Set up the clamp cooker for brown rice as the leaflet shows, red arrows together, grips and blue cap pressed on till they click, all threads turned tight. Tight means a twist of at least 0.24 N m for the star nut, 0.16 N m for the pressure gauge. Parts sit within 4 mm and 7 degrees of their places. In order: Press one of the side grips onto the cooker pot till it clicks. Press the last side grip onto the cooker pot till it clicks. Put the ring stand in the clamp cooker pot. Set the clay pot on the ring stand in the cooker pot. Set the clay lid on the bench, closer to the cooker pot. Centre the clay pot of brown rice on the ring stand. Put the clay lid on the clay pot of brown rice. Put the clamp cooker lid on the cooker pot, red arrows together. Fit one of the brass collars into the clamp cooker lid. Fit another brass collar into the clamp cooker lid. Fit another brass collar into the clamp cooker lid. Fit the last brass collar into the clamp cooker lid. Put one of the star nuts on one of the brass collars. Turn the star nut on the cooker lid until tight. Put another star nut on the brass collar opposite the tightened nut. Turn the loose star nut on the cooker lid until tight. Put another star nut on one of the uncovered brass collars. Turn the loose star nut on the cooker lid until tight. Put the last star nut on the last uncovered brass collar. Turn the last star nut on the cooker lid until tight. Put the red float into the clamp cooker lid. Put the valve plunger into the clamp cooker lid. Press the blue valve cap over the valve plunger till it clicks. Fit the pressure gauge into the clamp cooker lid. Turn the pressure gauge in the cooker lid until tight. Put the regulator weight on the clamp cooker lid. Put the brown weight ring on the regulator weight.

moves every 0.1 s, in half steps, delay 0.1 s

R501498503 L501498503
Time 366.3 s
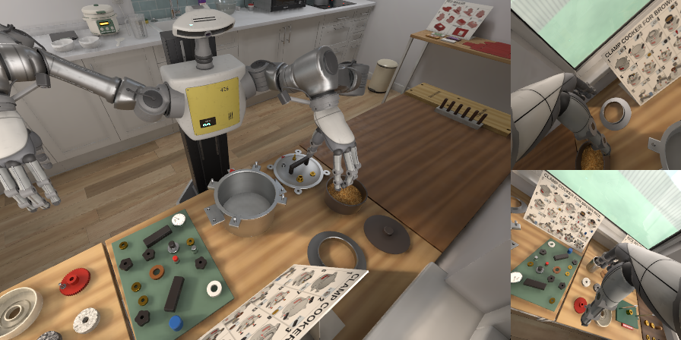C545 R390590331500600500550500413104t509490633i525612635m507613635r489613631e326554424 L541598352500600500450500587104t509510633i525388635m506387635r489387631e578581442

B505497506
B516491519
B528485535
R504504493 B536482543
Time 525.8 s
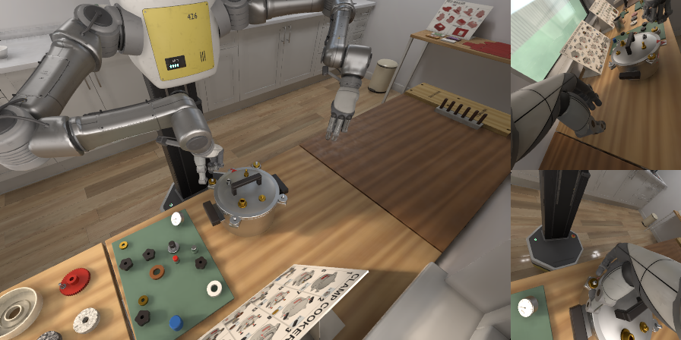C545 R459630373494598481528520594019t516526622i517576624m507547580r489543571e372569343 L564614411500600499530501595032t515473635i526426636m507425636r489457571e573537519

R407522444503528499500
R407536441505528498500
R407540444505528498500
R409540445503528499500e414474529
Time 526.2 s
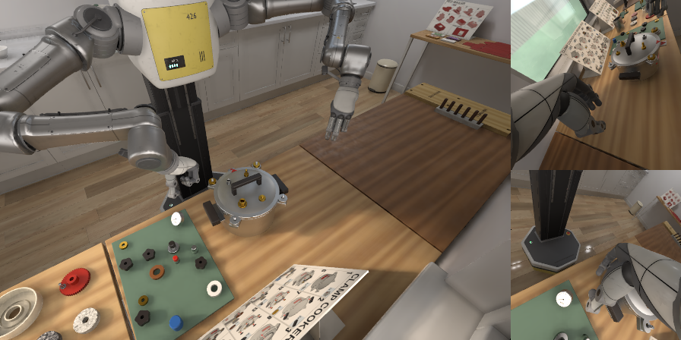C545 R440637361492599486547516587019t516526622i517576624m507547580r489543571e349565348 L564613411500600499530501595032t515473635i526426636m507425636r489457571e573537519

R409538445501528498500
R409538445501528498500
R409538445504528497500
R407538444504528497500
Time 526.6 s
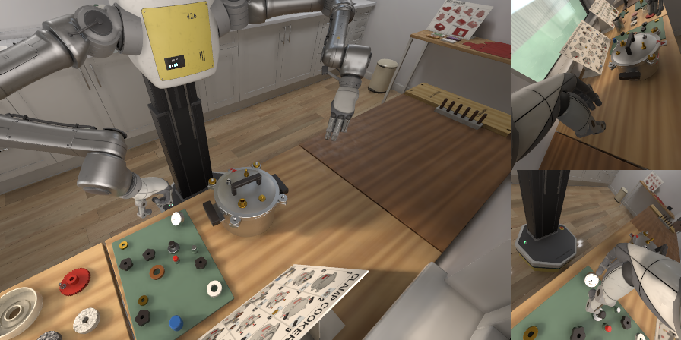C545 R421645349491599490564514576019t516526622i517576624m507547580r489543571e334559355 L564613411500600500530501595032t515473635i526426636m507425636r489457571e573537519

R409538445502528496500
R413538447501528498500
R419536452501526498500
R441532466501518498500
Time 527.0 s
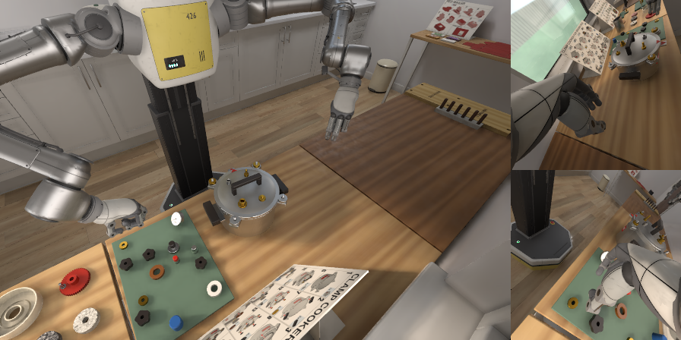C545 R403653338492599493578511562019t516526622i517576624m507547580r489543571e324556361 L564613411500600500530500595032t515473635i526426636m507425636r489457571e573537519

R465528481500510500500
R486518492
hold
hold
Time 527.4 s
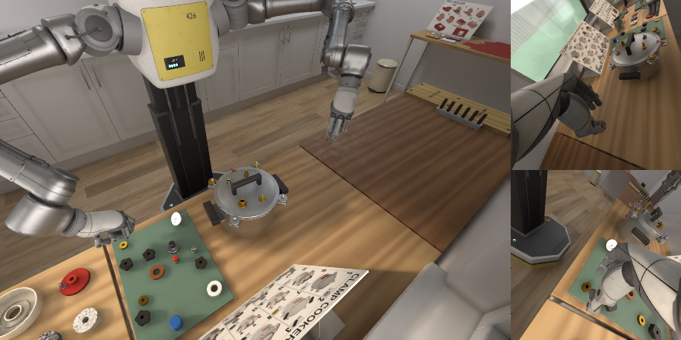C545 R398658335491599494581510558019t516526622i517576624m507547580r489543571e323557362 L564613411500600500530500595032t515473635i526426636m507425636r489457571e573537519

hold
hold
hold
R499518502
R499538502
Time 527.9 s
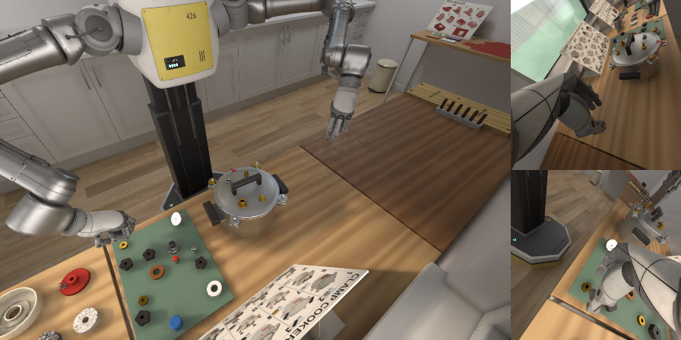C545 R398658335491599494581511558019t516526622i517576624m507547580r489543571e324558362 L563613411500600500530500595032t515473635i526426636m507425636r489457571e573537519

R499548502e514534494
R499542502t500502500i500498500e514528494
R501528503t501506500i501494500
R499514502t501509500i501491500
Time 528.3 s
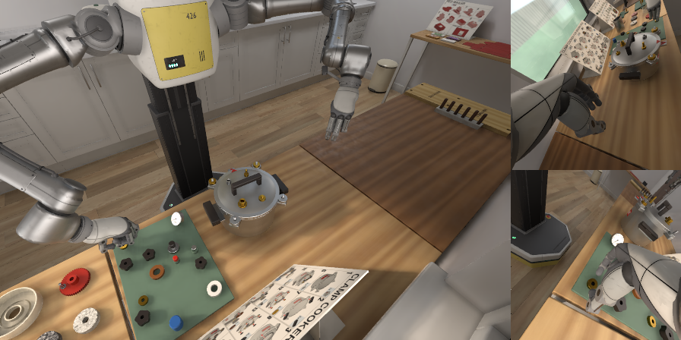C545 R398667336491599494581510558018t516527622i517575624m507547580r489543571e326564361 L564613411500600500530500595032t515473635i526426636m507425636r489457571e573537519

Rt502510500i502489500
Rt501505500i501495500
Rt500503499i500498499
Rt500505498i500495497m500500498r500501499
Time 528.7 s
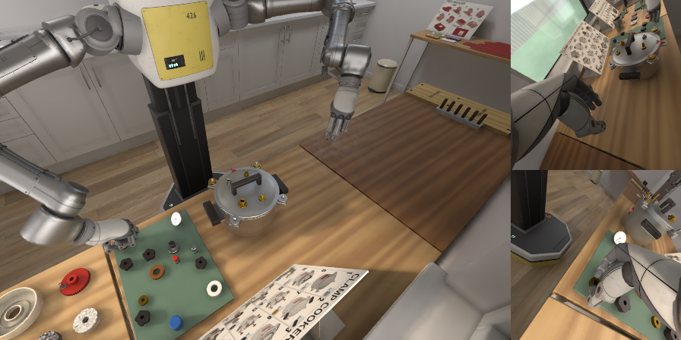C545 R398668335491599494581511558008t517534623i519568625m507547580r489543571e326564361 L564613411500600500530500595032t515473635i526426636m507425636r489457571e573537519

R499498502t501507498i501494497m500500497r500501498
R499490502t501507498m500500497r500500497
R501482503m500500498r500500497
R507470504
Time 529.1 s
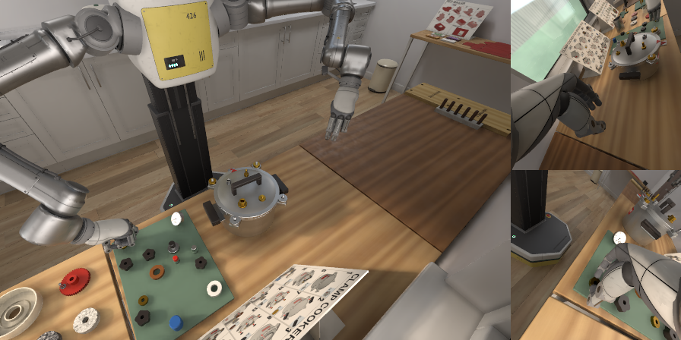C545 R398667335491599494581511558007t517535623i519568623m507547577r489544569e326563361 L564613411500600500530500595032t515473635i526426636m507425636r489457571e573537519

R520462506500502500500t501508498i501493498m500500498r500501498
R546456511
R576452520499502502500t501509497i501491497m500500497r500501498
R594450523499502502500t501510496
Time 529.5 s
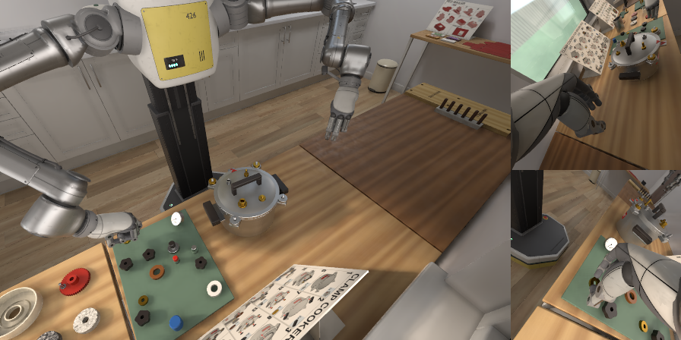C545 R407658337491599494581511557006t517535623i519568624m507547574r489545566e327561360 L563613411500600500530500595032t515473635i526426636m507425636r489457571e573537519

R599448523497504501500t501511496i501490496m500500498r500500498
R601448524t501512496m500500498
R599448523499502502500t501510496i501491496m500500497r500501497e555512468
R601448524499502502500t501508497i501492497m500500497e563510466
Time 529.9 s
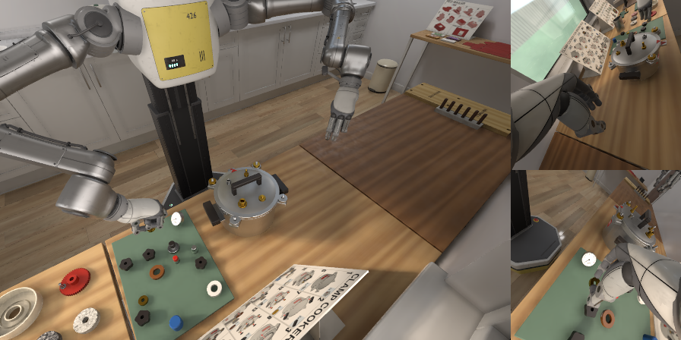C545 R428648342489599493582513556006t517535623i518568624m507547572r489545564e337563354 L564613411500600500530500595032t515473635i526426636m507425636r489457571e573537519

R601448524t501508497m500501497r500501497
R601448524498504499500t501508497r500501498
R599448523497504501500t501508497m500501498
R598446525
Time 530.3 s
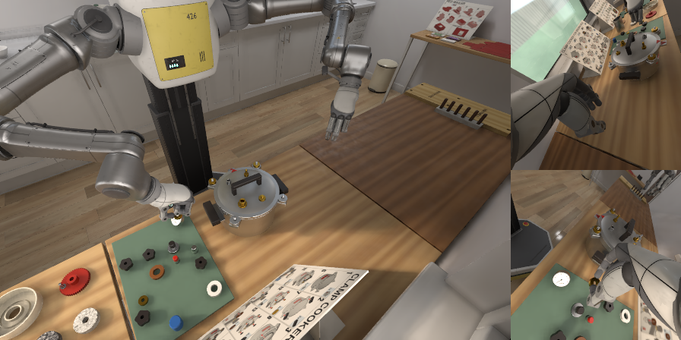C545 R446639345488599492583514554007t517535623i518568624m507548569r489546561e347565349 L564613411500600500530500595032t515473635i526426636m507425636r489457571e573537519

R601448524499502502500
R601450524
R601454524497504501500
R602462525
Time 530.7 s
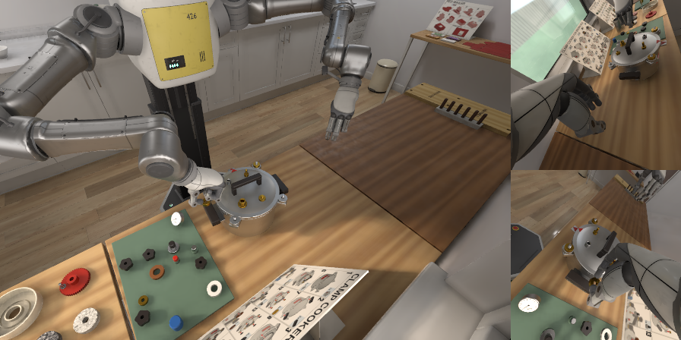C545 R470627350486599491584517552007t517535623i518568624m507549568r489547560e370567343 L564614411500600500530500595032t515473635i526426636m507425636r489457571e573537519

R607474525497502501500t501509497
R609488526499502502500t501511496i502490496
R611498525497502501500t501512495i502489495
R609506524497504501500t501514495i502487495e617506515
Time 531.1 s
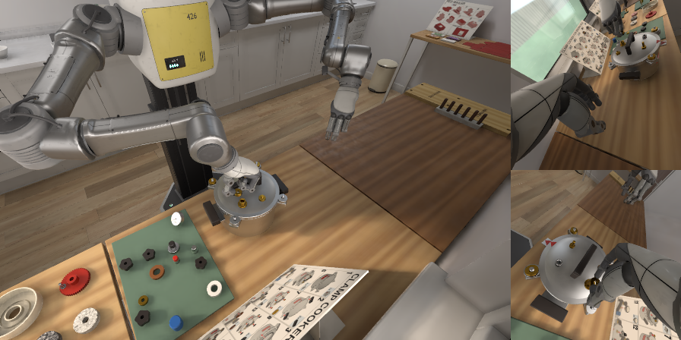C545 R493624355484598491584519551007t517535623i518568624m507549568r489547560e393569342 L564614411500600500530500595032t515473635i526426636m507425636r489457571e573537519

R609506526t501515494i502486494
R604506526498502499500t502517493i503484492
R596510524498502499500t502517493
R569516514t502517493
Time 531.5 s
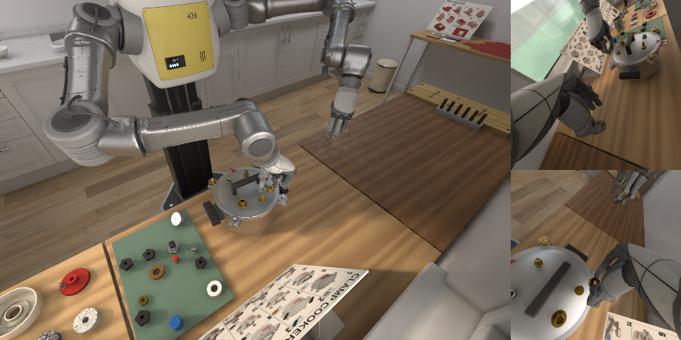C545 R515626360482598491585521549007t517535623i518568624m507549568r489547560e416569348 L564614411500600500530500595032t515473635i526426636m507425636r489457571e573536519

R541520508t502517493
R514514503t502517493i503484493
Rt502517493
Rt501512495i502489495
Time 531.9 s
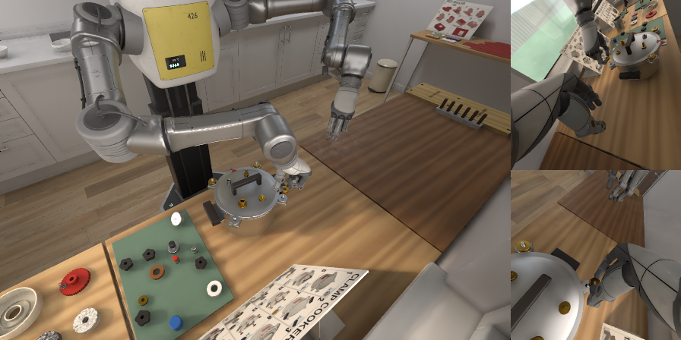C545 R521629361482598490585520548007t517535623i518568624m507549568r489547560e422571350 L564613411500600500530500595032t515473635i526426636m507425636r489457571e573536519

R496498500498500499500t500508497i501493497
Rt500508497
Rt500508497
R497498501t500508497
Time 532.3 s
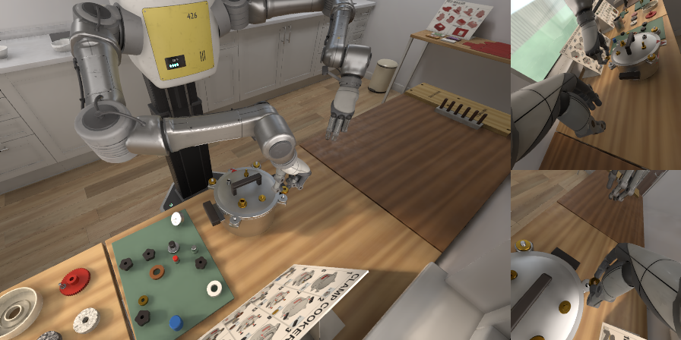C545 R521629361482598489585521548007t517535623i518568624m507549568r489547560e422571350 L564614411500600500530500595032t515473635i526426636m507425636r489457571e573536519

hold
hold
R496498500
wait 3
R496512500
R496524498
R496530498
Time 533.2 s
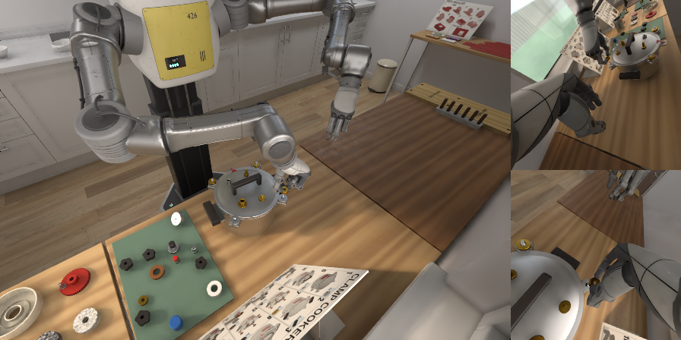C545 R521630361482598489585521548007t517535623i518568624m507549568r489547560e421571350 L564613411500600500530501595032t515473635i526426636m507425636r489457571e573536519

R496526498
R496516500
hold
hold
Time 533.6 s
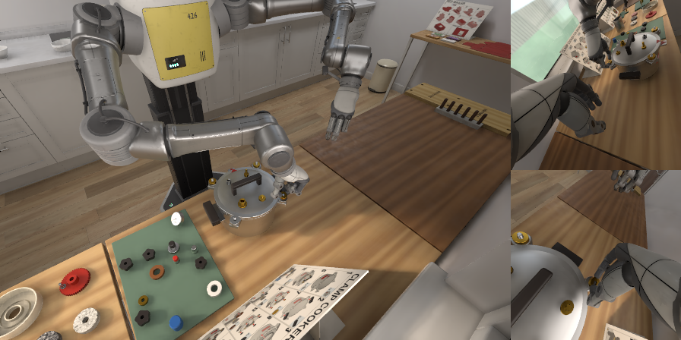C545 R521636361482598489585521548007t517535623i518568624m507549568r489547560e422574351 L564614411500600500530501595032t515473635i526426636m507425636r489457571e573536519

hold
R497504501t500508497
R497510501t500506498i501494498
Rt500502499i500498499
Rt500499500i500501500
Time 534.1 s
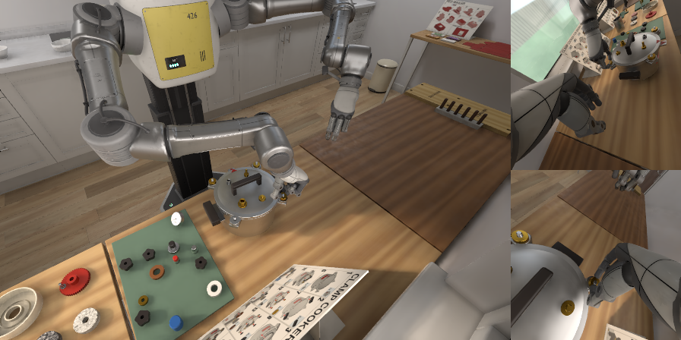C545 R521637361482598489585521548007t517535623i518568624m507549568r489547560e422575352 L564614411500600500530501595032t515473635i526426636m507425636r489457571e573536519

hold
Rt500499500i500501500
Rt500498500i500501500
Rt499496500i499503500
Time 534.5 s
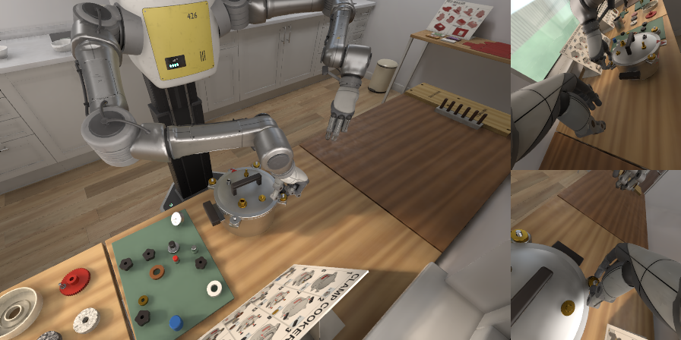C545 R521637361482598489585521548009t517534623i518569624m507549568r489547560e422575352 L564614411500600500530501595032t515473635i526426636m507425636r489457571e573536519

Rt499493500i499506500m500499504r500499503
Rm500499506r500499506
R497500501i500503500m500500506
Rm500500507r500499506
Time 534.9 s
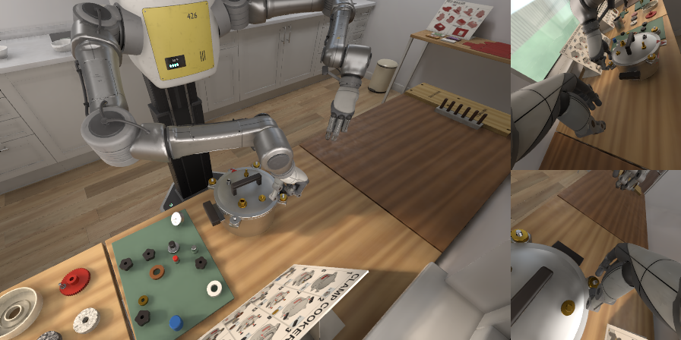C545 R521637361482598489585521548017t516527623i517575624m507547572r489546565e422575352 L564614411500600500530501595032t515473635i526426636m507425636r489457571e573536519

Rm500500506r500498505
Rm500499505
Rr500499502
hold
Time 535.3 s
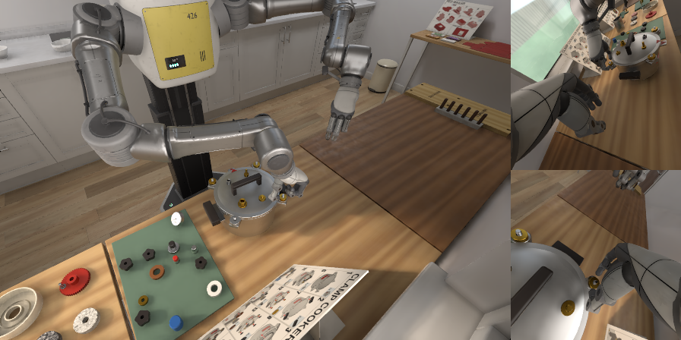C545 R521637361482598489585521548018t516527623i518575624m507547580r489544571e422575352 L564614411500600500530501595032t515473635i526426636m507425636r489457571e573536519

Rm500500501r500500501
hold
R496494500
R496476500
R491458495t500499500i500501500
R466452479500502500500
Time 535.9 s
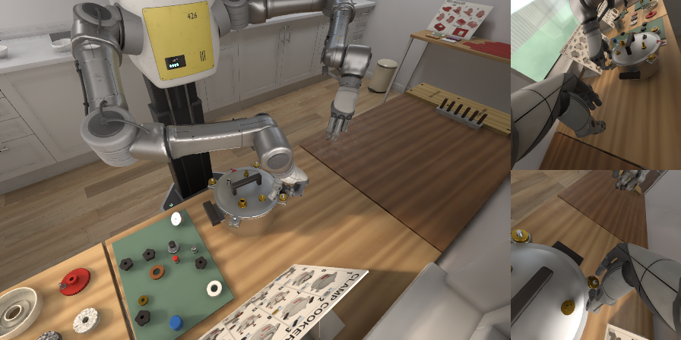C545 R521636360482598489585521548018t516527623i518575624m507547580r489544571e421575351 L564614411500600500530500595032t515473635i526426636m507425636r489457571e573536519

R437458460503502499500
R414474445503502499500e421484469
R404492438503504499500e410488473
R401500434501504498500e412492478
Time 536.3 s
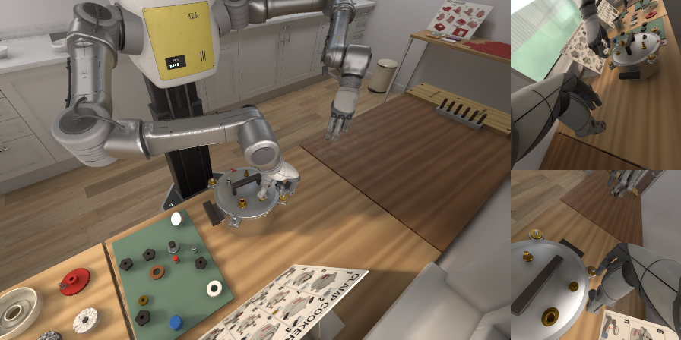C545 R508628352483598490586520547019t516526623i518576624m507547580r489544571e405570345 L564614411500600499530501595032t515473635i526426636m507425636r489457571e573537519

R401500434501502498500
R400502436503502499500
R402504437504504497500
R402510437
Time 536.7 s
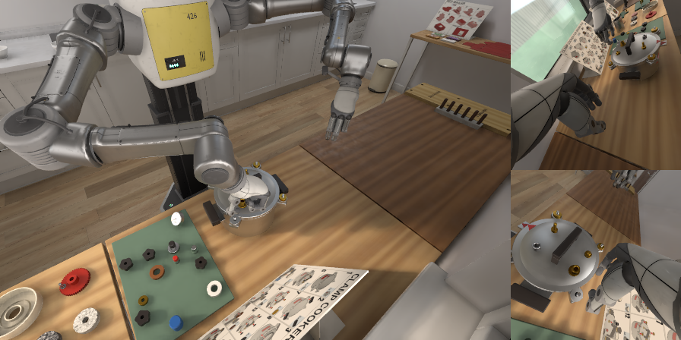C545 R488628338485598492587517545019t516526623i518576624m507547580r489544571e385569342 L564613411500600499530501595032t515473635i526426636m507425636r489457571e573537519

R404518438501502498500
R406530439503502499500
R408538440503504499500e442502507
R409542440501504498500e448502509
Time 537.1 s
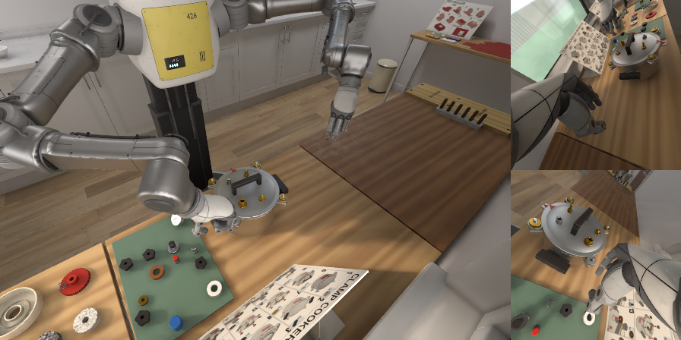C545 R468633325487599493589515544019t516526623i518576624m507547580r489544571e370569343 L564613411500600499530501595032t515473635i526426636m507425636r489457571e573537519

R411542441
R410542443501502498500
R410544443501502498500
R410544443501504498500
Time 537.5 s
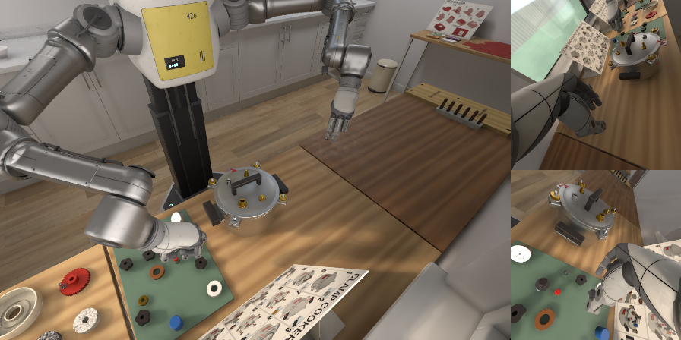C545 R450643313488599495590513542019t516526623i518576624m507547580r489544571e359570346 L564613411500600500530500595032t515473635i526426636m507425636r489457571e573537519

R413544442501504498500
R413542442501504498500
R421538449e495512504
R442536465
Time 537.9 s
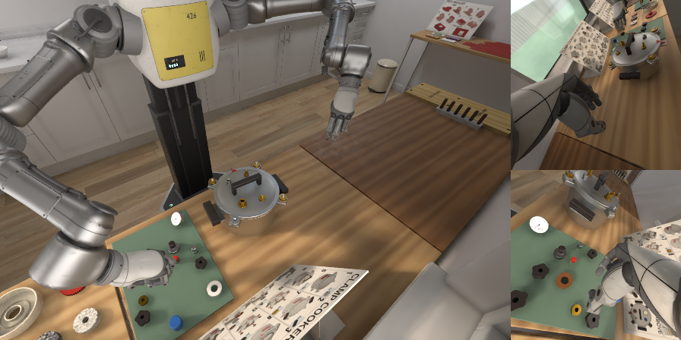C545 R432652301490599496591511540019t516526623i518576624m507547580r489544571e355573348 L564613411500600500530500595032t515473635i526426636m507425636r489457571e573537519

R466532479498500499500
R487520495
R496504500
hold
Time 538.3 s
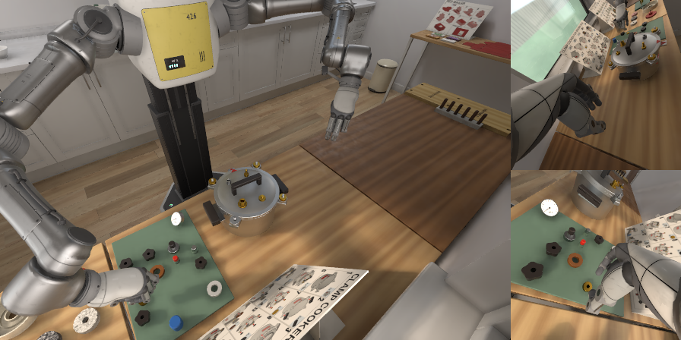C545 R425658297491599496591510540019t516526623i518576624m507547580r489544571e355575349 L564613411500600500530500595032t515473635i526426636m507425636r489457571e573537519

hold
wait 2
R501498503
R503498504
hold
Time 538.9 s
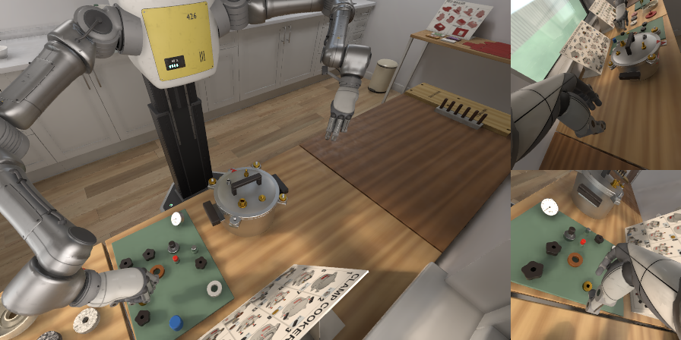C545 R425658297491599495591511540019t516526623i518576624m507547580r489544571e355575349 L564613411500600500530500595032t515473635i526426636m507425636r489457571e573537519

hold
hold
R501518503
R502538501
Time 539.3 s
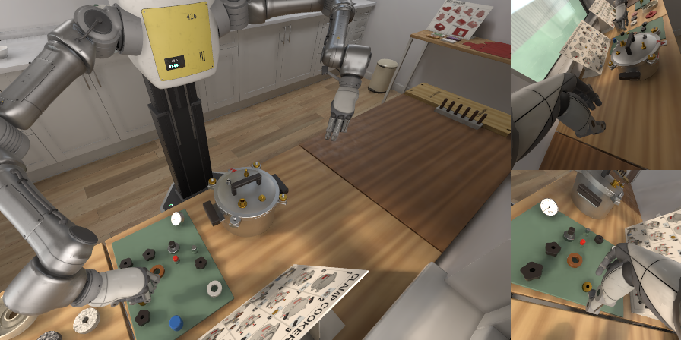C545 R426659297491599495591511540019t516526623i518576624m507547580r489544571e356576349 L564613411500600500530500595032t515473635i526426636m507425636r489457571e573537519

R502548501
R500542500500502500500t501503500i500498500
R499528502t501506500i500494500
R498512504t502509500i501491500
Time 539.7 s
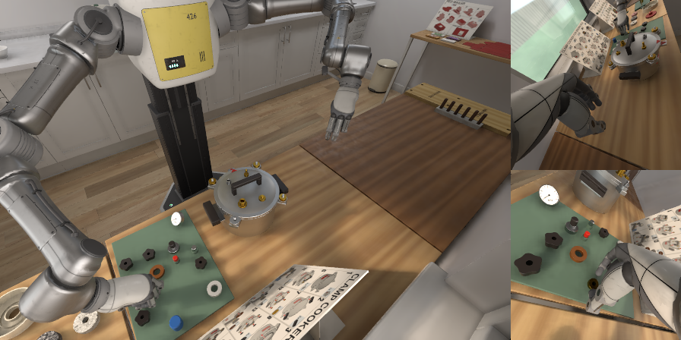C545 R426667297491599496591510540018t516527623i518575624m507547580r489544571e359581349 L564613411500600500530500595032t515473635i526426636m507425636r489457571e573537519

Rt502510500i501489500
R498500504t501506500i501494500
Rt500503499i500497499
Rt501506498i501495497m500500498r500500498
R499500502t501508498i501493497m500500497r500500497
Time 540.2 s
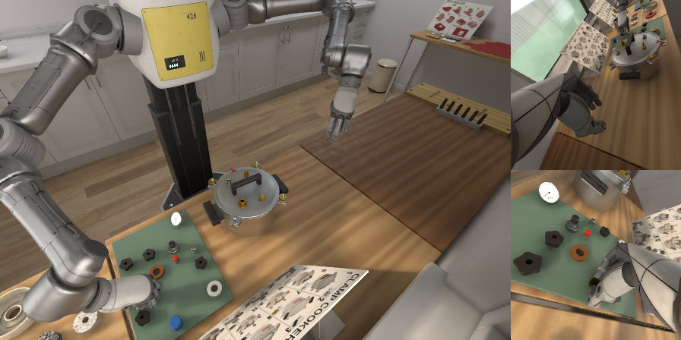C545 R426668297491599496591510539007t517534623i518568624m507547580r489544571e360582350 L564613411500600500530500595032t515473635i526426636m507425636r489457571e573537519

R499492502t501508498m500500497
R499482502t501508498m500500497r500500498
R499468502
R503458506500502500500t501509497i501493498m500500498r500501498
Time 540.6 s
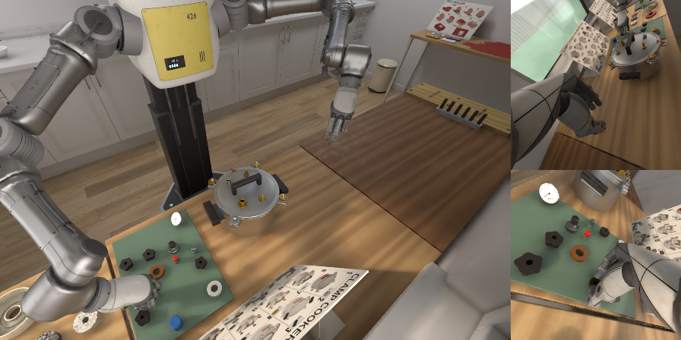C545 R426666297490599496591510539006t517534623i518567624m507547576r489544568e358580349 L564613411500600500530500595032t515473635i526426636m507425636r489457571e573537519

R526450523499512502500e485470494
R551446541499522502500t501510496i501492496m500500498r500501498e482466495
R569446553499532502500t501511496i501491496r500500498e488466493
R579450560501536503500t501512496i502490496m500501498r500500498e499476493
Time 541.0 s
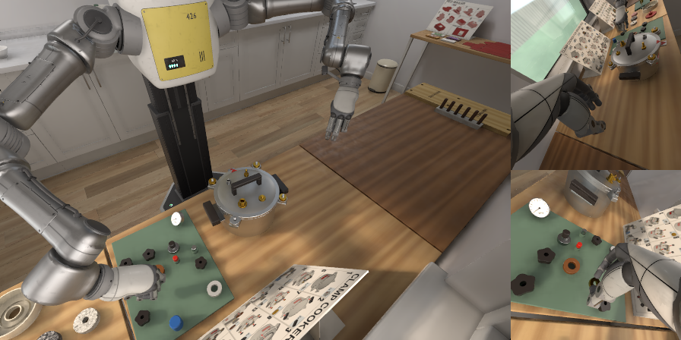C545 R431657301489599496594512532006t517534623i518567624m507547575r489545566e355575349 L563613411500600500530500595032t515473635i526426636m507425636r489457571e573537519

R583452562500536504500t501513495m500501498e511486492
R581452561498538504500t501514495i502489496r500501498
R580454563499538502500t502514495i502488495m500500498
R580452563502538501500t502515494i502487494
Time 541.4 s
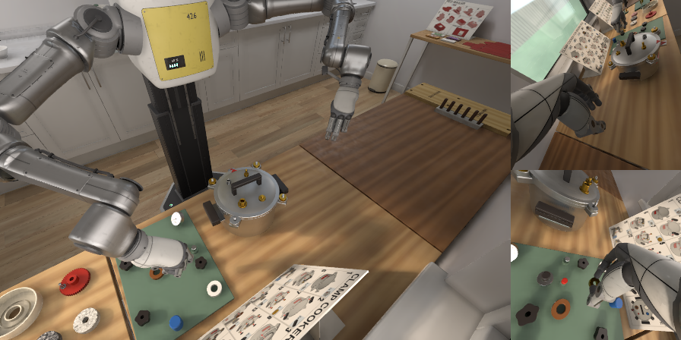C545 R450646314484599499599516503007t517534623i519567624m507548572r489545564e356570347 L564614411500600500530500595032t515473635i526426636m507425636r489457571e573537519

R581452561501538503500t502516494m500500498r500500499
R581454561501538503500t502517493i502486493r500500499
R583454562501538503500t502518493i503485493m500500498r500501498
R581454561503538504500t502518493i503484493
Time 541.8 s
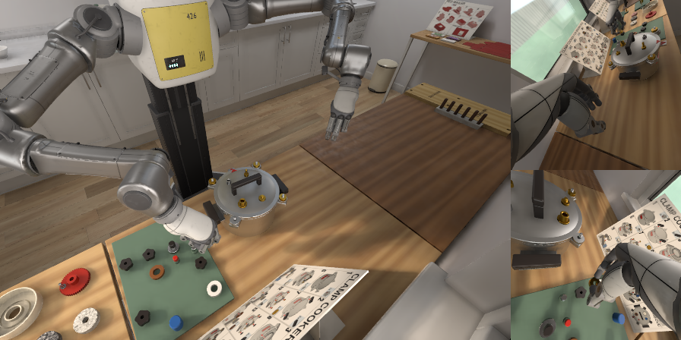C545 R467637327483598504596518476007t517534623i518567624m507548570r489546562e366573345 L564613411500600500530500595032t515473635i526426636m507425636r489457571e573537519

R577454559501536503500t502519493m500501498
R570460555501532503500t502518493r500500499
R551480541501524503500t502518492
R532498526501514503500t502518492
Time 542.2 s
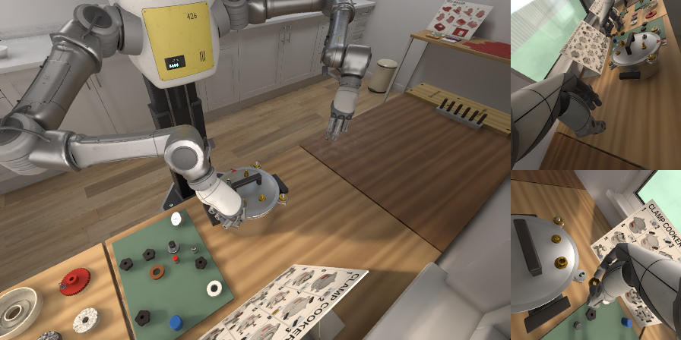C545 R483628338482598510587520454007t517534624i519567624m507549568r489546561e381576344 L564614411500600500530500595032t515473635i526426636m507425636r489457571e573537519

R512504511500506500500t502518492
Rt502518492
Rt502518492
R496500503500500500500t502518492
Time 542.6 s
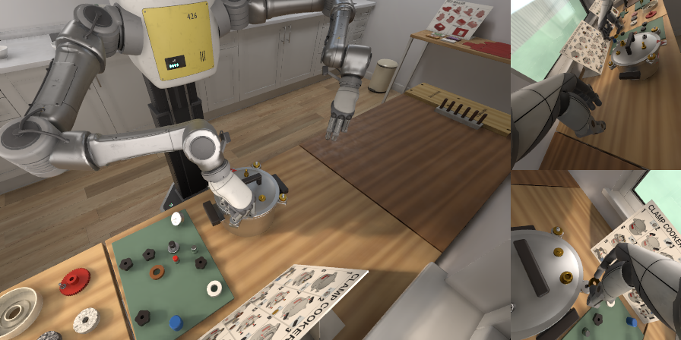C545 R486629341482598510584521450007t517534623i519567624m507549568r489546560e383577345 L564613411500600500530500595032t515473635i526426636m507425636r489457571e573537519

Rt502518493
R497502501t502518493
R496512500t502518492
R496524500t502518492
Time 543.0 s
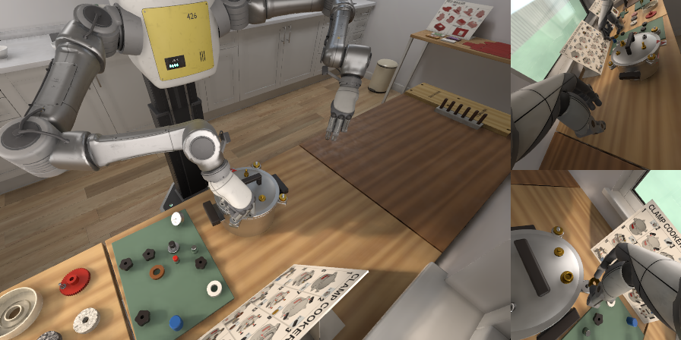C545 R486630341482598510584521450007t517534623i519567624m507549568r489546560e383578345 L564614411500600500530500595032t515473635i526426636m507425636r489457571e573537519

R497530501t502518492
R497526501t502518492
R496514503t502518492
R497506501t502519492
